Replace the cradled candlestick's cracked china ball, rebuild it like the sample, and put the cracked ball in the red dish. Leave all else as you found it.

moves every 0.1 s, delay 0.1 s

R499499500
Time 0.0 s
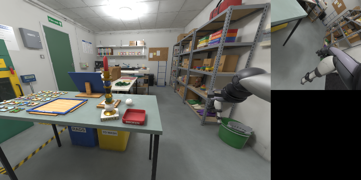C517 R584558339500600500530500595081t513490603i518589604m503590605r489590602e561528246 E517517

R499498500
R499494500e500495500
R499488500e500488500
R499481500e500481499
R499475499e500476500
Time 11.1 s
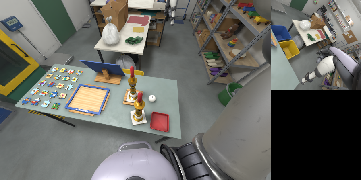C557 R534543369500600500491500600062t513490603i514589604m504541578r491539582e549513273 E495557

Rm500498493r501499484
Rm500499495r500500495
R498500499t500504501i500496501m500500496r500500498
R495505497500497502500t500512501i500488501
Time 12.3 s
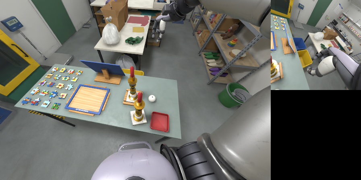C557 R519565360477597488457500590016t513519604i513559605m505537561r492534555e566521276 E495557

R460557478488472517500
R461556479487474516500
R464553480487475514500
R470543483489480512500
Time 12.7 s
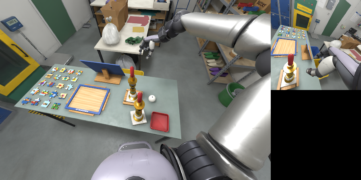C557 R506583352467589468432501573028t512512605i512567605m505537562r492534555e570534287 E495557

R478531488492485508500
R487517492
R493508495498496502500
hold
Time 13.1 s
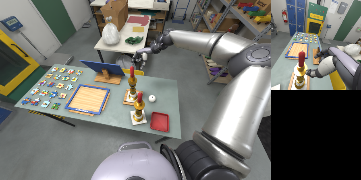C557 R500592348466582455421501561030t512510605i512568605m505537562r492534555e569540292 E495557

hold
hold
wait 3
R498498498
hold
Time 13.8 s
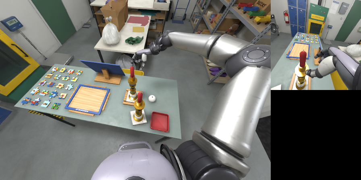C557 R500593348466582454420500560030t512510605i512568605m505537562r492534555e569541292 E495557

hold
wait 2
R496501496t500506500i500495500
R493502492
R489504486t500502500i500498500
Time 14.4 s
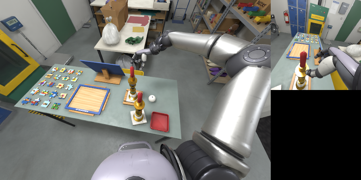C557 R499593347466582454420500560026t512512605i512566605m505537562r492534555e569540292 E495557

R486506481t501512498i501488498m500500499r500500499
R486505481t500501500i500499500m500500501r500500501
R488504484t501511498i501488498m500500499r500500499
R492502489t500496501i500504501m500500501r500500501
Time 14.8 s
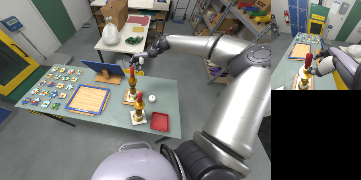C557 R495594342466582454420500560016t513519604i513559605m505537562r492534555e569539291 E495557

hold
hold
hold
hold
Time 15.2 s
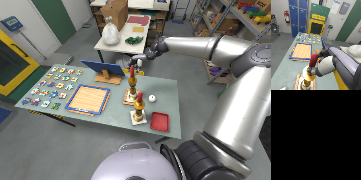C557 R494595341466582454420500560021t513516605i513562606m505537563r492534556e570538290 E495557

Rt500506500i500495500
Rt500514500i500487500
hold
Rt500506499i500495499m500500499r500500499
Rt501508497i501493497m500500497r500500497
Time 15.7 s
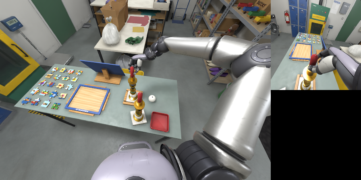C557 R494595341465582454420500560008t512525606i513555606m505537563r492534556e570538290 E495557

hold
R498499499t501511497i502490497m500500497
R498494499i501490498m500500497r500500498
R498487499
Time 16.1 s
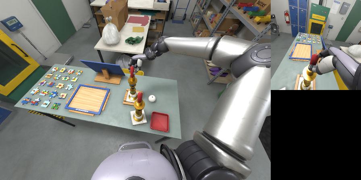C557 R494595341466582454420500560007t513526604i513554605m505537559r492534553e570538290 E495557

R499474499
R501464498t500509498m500500497r500500498
R509466493
R518477486
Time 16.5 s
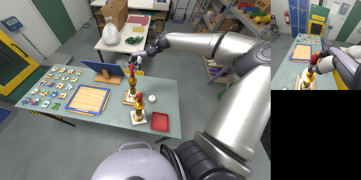C557 R494587341466582454420500560007t512525605i513554606m505537556r492534551e570535288 E495557

R527502481m500500498r500501498
R532525479
R529547480
R524560483
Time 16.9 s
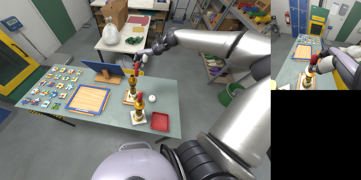C557 R503588335465582454420500561008t512525605i513554606m505537554r492535549e578537282 E495557

R520567485
R518569486500500500500
R519570486
R519570485
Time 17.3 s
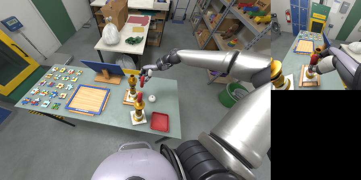C557 R510609331465582454420500561008t512525605i513554606m505537554r492535549e584546283 E495557

R519570486
R518570486
R516570488
R514570490
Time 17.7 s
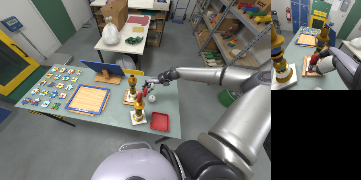C557 R516632326465582454420500561008t512525605i513554606m505537554r492535549e587558285 E495557

R509564492
R505555495
R502540497
R500526498
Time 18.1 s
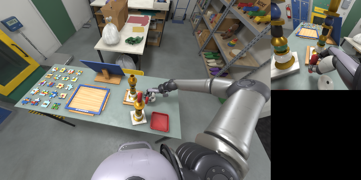C557 R519652324465582454420500560008t512525605i513554606m505537554r492535549e586569288 E495557

R499514499
hold
hold
hold
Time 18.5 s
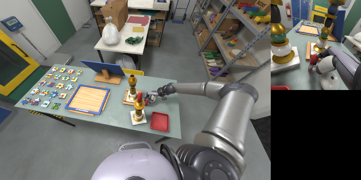C557 R519657324465582454420500561007t512525605i513554606m505537554r492535549e586571289 E495557

hold
R500500499500499500500t501505499i501495499
R499500499500497500500t499500500i500499500
R499500500500496500500t500498500i500501500
R499499501500496500500t500497500i500503500
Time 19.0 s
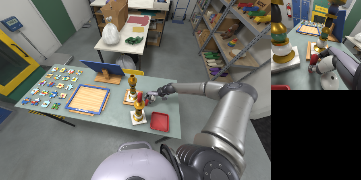C557 R519657324466582454419500559009t512524605i513555606m505537554r492535549e585571289 E495557

R503497504t500496500i500504500
R506493509500500500500t500493500i500508500m500500502r500500502
R512486518500503500500t500486499i500514499m500499504r500499504
R516478525499507500500t500485499i500515499m500500505r500499505
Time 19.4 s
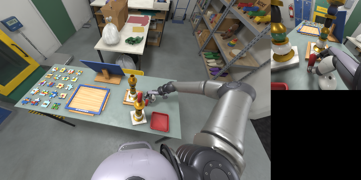C557 R521655327466582453419500558020t512517605i513563606m505537556r492535550e585571290 E495557

R509467525498514502500m500500505r500499504
R499457520496520504500i500505500m500500505r500500503
R487449514495526506500
R480444509494530507500
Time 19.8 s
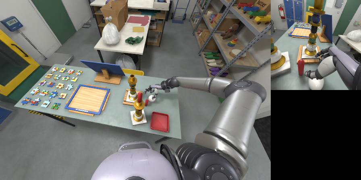C557 R522643334455579458431500572036t512506604i513574605m505536562r492534555e588565286 E495557

R475441507494532508500
R474439506494533509500
R473439506495532510500
R473440505496532511500
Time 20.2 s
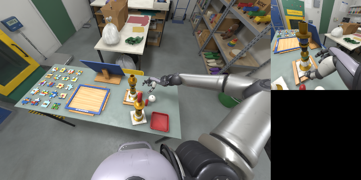C557 R513624337436572473461500592037t512505604i513573605m505536562r492534555e591555279 E495557

R474443505497531510500
R476447504498529509500
R481458502499523507500
R486470501500517505500
